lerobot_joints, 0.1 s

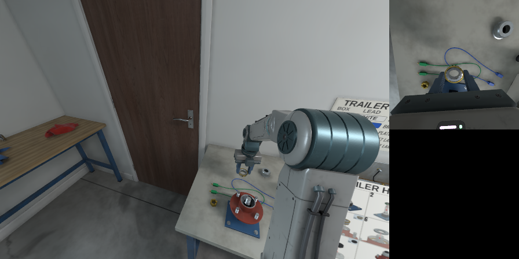R joints 12 18 7 110 -2 52 -5, 511 -47 128, 0 0 -100, 2 -100 0, 45. Torso joints 454. Base. Camera 13 157 668, 85 7 -53, 8 -100 0
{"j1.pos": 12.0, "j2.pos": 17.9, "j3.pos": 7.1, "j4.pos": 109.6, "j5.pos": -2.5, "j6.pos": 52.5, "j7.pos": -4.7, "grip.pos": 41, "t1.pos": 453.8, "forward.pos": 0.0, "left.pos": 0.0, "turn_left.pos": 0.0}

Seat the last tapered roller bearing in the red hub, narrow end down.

{"j1.pos": 11.8, "j2.pos": 10.1, "j3.pos": 7.6, "j4.pos": 115.8, "j5.pos": -1.3, "j6.pos": 54.4, "j7.pos": -4.6, "grip.pos": 32, "t1.pos": 453.8, "forward.pos": 0.0, "left.pos": 0.0, "turn_left.pos": 0.0}
